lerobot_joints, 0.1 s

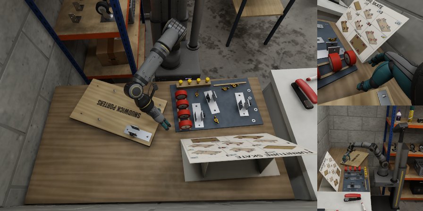R joints -13 31 -48 84 66 78 -71, 531 -46 105, -13 28 -95, 86 50 2, 63, tips 12 1 105, 18 77 105, 3 77 105. Torso joints 409. Base. Camera 842 -33 890, -44 -4 -90, 1 100 -5
{"j1.pos": -13.4, "j2.pos": 30.7, "j3.pos": -48.0, "j4.pos": 83.9, "j5.pos": 65.9, "j6.pos": 78.1, "j7.pos": -70.8, "grip.pos": 79, "thumb_x.pos": 12.4, "thumb_y.pos": 1.0, "thumb_z.pos": 104.7, "index_x.pos": 17.6, "index_y.pos": 76.8, "index_z.pos": 105.5, "middle_x.pos": 3.3, "middle_y.pos": 76.9, "middle_z.pos": 105.1, "t1.pos": 409.4, "forward.pos": 0.0, "left.pos": 0.0, "turn_left.pos": 0.0}

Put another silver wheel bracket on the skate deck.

{"j1.pos": -20.6, "j2.pos": 27.9, "j3.pos": -42.4, "j4.pos": 83.4, "j5.pos": 58.6, "j6.pos": 81.6, "j7.pos": -86.2, "grip.pos": 79, "thumb_x.pos": 12.5, "thumb_y.pos": 1.1, "thumb_z.pos": 104.7, "index_x.pos": 17.6, "index_y.pos": 77.3, "index_z.pos": 105.5, "middle_x.pos": 3.3, "middle_y.pos": 77.0, "middle_z.pos": 105.1, "t1.pos": 409.4, "forward.pos": 0.0, "left.pos": 0.0, "turn_left.pos": 0.0}
